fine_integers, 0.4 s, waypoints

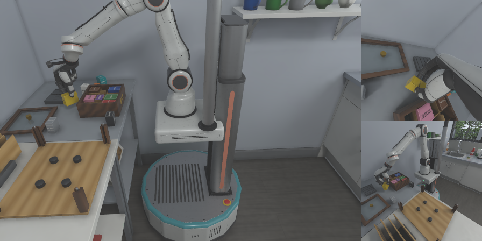R 629 -70 887, 0 0 -100, 73 -68 0, 27, tips 21 41 176, 34 90 178, 9 90 178, -14 57 86, -29 57 78. Base. Camera 100 1063 1441, -3 -83 -55, -100 5 -1
62891,-6959,88726,28816,12486,-43,2740,2146,4138,17613,3395,9008,17800,919,9007,17760,-1351,5663,8638,-2949,5651,7770,0,0,0

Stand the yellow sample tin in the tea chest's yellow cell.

57661,-8417,93959,29951,9456,-57,1259,2316,6257,16964,3240,7928,17503,859,7904,17353,-1463,5831,8053,-2996,5832,7321,-9,9,3
